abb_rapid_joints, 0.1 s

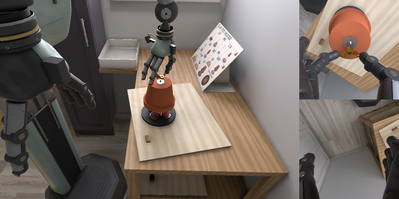R joints 148 57 -126 136 -80 31 72, 375 -280 410, 0 0 -100, 0 100 0, 126, tips 0 -75 145, 23 74 147, 0 74 147, -23 74 147. L joints 117 38 -125 121 -64 9 46, 449 193 252, 0 0 -100, 54 84 0, 35, tips 0 28 144, 23 -77 145, 0 -25 146, -23 -77 145. Torso joints 912. Base. Camera 587 -430 642, -22 73 -64, 95 30 1
T_ROB_R: MoveAbsJ [148.0,56.8,-126.1,135.5,-80.0,30.9,71.7], vmax, fine, tool0;
T_ROB_R: g_MoveTo 126.1;
T_ROB_R: Set_thumb [0.0,-75.3,145.1];
T_ROB_R: Set_index [23.0,73.7,146.7];
T_ROB_R: Set_middle [0.0,73.7,146.7];
T_ROB_R: Set_ring [-23.0,73.7,146.7];
T_ROB_L: MoveAbsJ [116.5,38.1,-125.4,121.3,-63.9,8.6,46.0], vmax, fine, tool0;
T_ROB_L: g_MoveTo 35.3;
T_ROB_L: Set_thumb [0.0,27.8,144.5];
T_ROB_L: Set_index [23.0,-77.1,144.8];
T_ROB_L: Set_middle [0.0,-25.1,146.1];
T_ROB_L: Set_ring [-23.0,-77.5,144.8];
Set_torso [911.9];
Set_base [0.0,0.0,0.0];

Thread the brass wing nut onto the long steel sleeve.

T_ROB_R: Set_index [23.0,73.6,146.8];
T_ROB_R: Set_middle [0.0,73.6,146.8];
T_ROB_L: MoveAbsJ [116.4,38.4,-125.6,121.7,-63.8,8.2,46.0], vmax, fine, tool0;
T_ROB_L: g_MoveTo 20.7;
T_ROB_L: Set_thumb [0.0,20.0,142.5];
T_ROB_L: Set_index [23.0,-77.2,144.7];
T_ROB_L: Set_middle [0.0,-13.4,142.7];
T_ROB_L: Set_ring [-23.0,-77.1,145.0];
Set_base [0.0,0.2,0.0];
